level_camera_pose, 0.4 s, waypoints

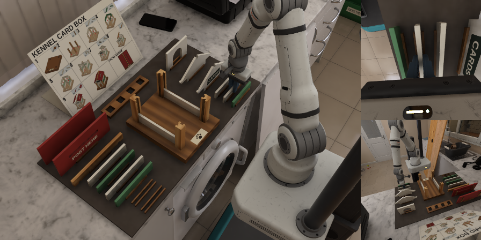R 216 1177 1010, 0 100 0, -80 0 60, 8. Base. Camera 1213, 0 81 59, 100 0 0
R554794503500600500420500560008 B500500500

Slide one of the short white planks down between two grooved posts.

R554789503500600500420500560000
